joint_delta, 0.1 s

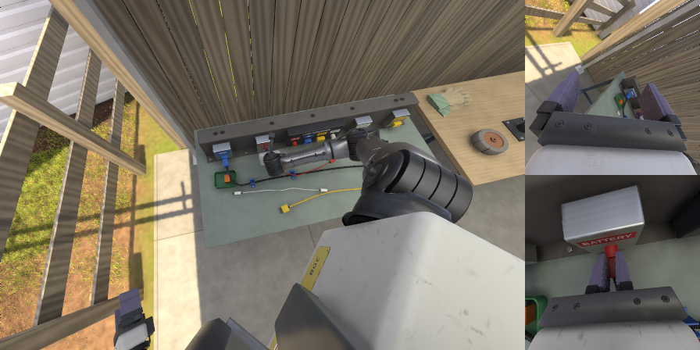R joints 1 49 -42 105 -11 -74 -80, 400 -410 68, 51 -51 -70, -71 -70 0, 13. L joints -17 6 18 131 -123 52 4, 413 276 280, 88 -41 -24, -14 -70 70, 94. Torso joints 575. Base. Head -57 69. Camera 191 -47 838, 20 -30 -93, -84 -54 0

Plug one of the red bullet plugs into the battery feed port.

R497501500504496498503521 L499500500500501499499500 B500500500 E501500
